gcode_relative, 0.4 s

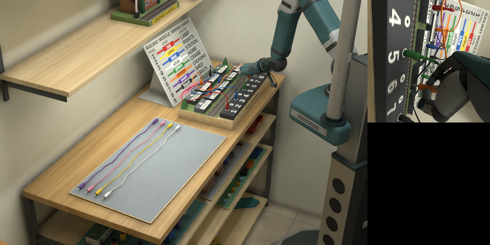R 590 12 934, 62 -51 -60, 63 77 0, 1, tips 17 34 106, 19 55 108, 7 45 63. Base. Camera -1200 1541 2102, 71 -47 -52, -55 -84 0

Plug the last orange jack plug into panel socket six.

G91 G1 X-0.3 Y2.1 Z-12.6 A4.2 B-3.6 C-2.1 S0.0
